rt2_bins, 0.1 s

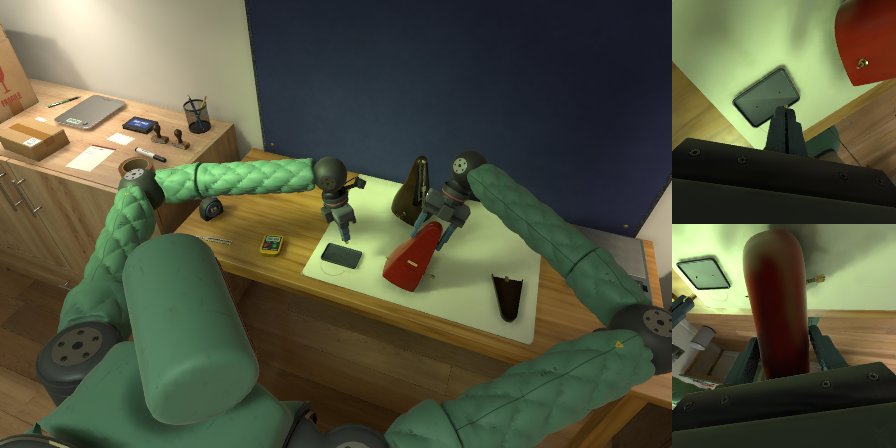R 714 -220 170, -42 28 -86, 2 -95 -32, 62. L 715 2 102, 1 -21 -98, -70 -70 15, 1. Base. Camera -136 -300 999, 68 26 -69, 36 -93 0

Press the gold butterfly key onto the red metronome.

0 128 121 127 138 128 128 134 127 122 133 119 138 159 255 128 128 128
